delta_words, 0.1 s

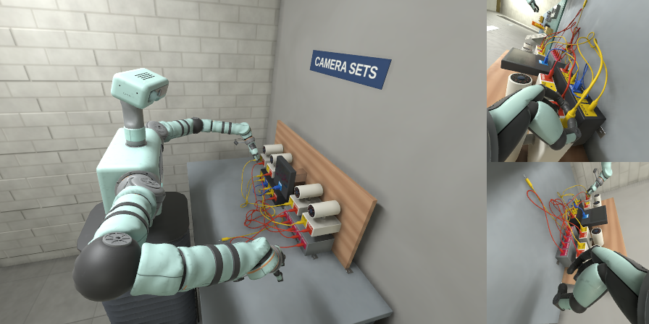R 140 587 420, 48 88 -8, 17 0 99, 12, tips 14 22 91, 14 56 91, 5 37 62. L 114 655 1203, 35 93 13, -36 0 93, 2, tips 16 -28 91, 17 -47 92, 6 -38 52. Base. Camera 779, 2 48 87, 100 -5 0

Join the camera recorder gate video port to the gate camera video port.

R open 1t501499499i500500500m500500500 L right 3 away 1 tipaway 0 close 2t500493497i500508495m500500500 B500500500
